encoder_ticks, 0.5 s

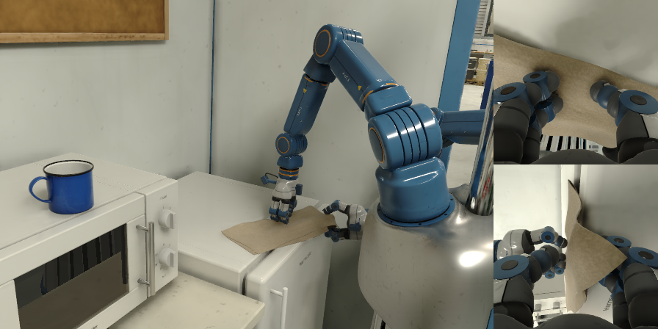R joints 5 94 5 112 -41 -82 143, 406 110 857, 68 72 -15, -10 -12 -99, 34, tips 0 -29 116, 15 28 117, -15 28 117. L joints -11 58 -34 108 21 19 108, 438 249 875, -2 2 -100, 70 -71 -3, 30, tips 0 27 116, 15 -26 118, -15 -25 117. Torso joints 286. Camera -715 722 1426, 91 -27 -31, -27 -96 5
2105,3122,2103,3317,1582,1112,3672,34,0,-29,116,15,28,117,-15,28,117,1918,2707,1666,3272,2287,2262,3271,30,0,27,116,15,-26,118,-15,-25,117,286

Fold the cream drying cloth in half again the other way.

2102,3106,2112,3332,1589,1117,3668,34,0,-29,116,15,28,118,-15,28,117,1918,2710,1666,3270,2287,2263,3272,30,0,28,116,15,-26,117,-15,-25,117,286
